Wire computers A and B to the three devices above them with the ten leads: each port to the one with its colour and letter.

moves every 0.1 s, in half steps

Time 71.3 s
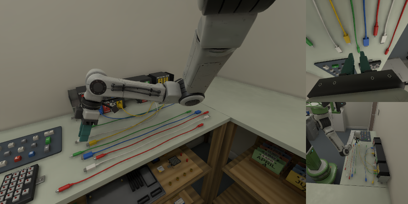C526 R427587358465591478554500416021e532550380

R481514485
R489510496
R496504499
hold
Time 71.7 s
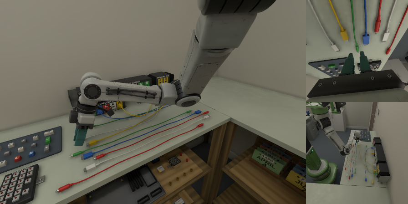C526 R425590356465591477555500416021e529551379

hold
hold
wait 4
R495518497500502500500
R489536494500506502500
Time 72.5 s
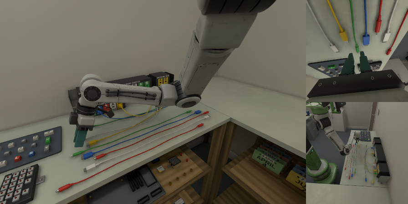C526 R424591356465591477554500416021e529551378

R487546492500508502500
R491542493
R495532495500502500500
R497520496
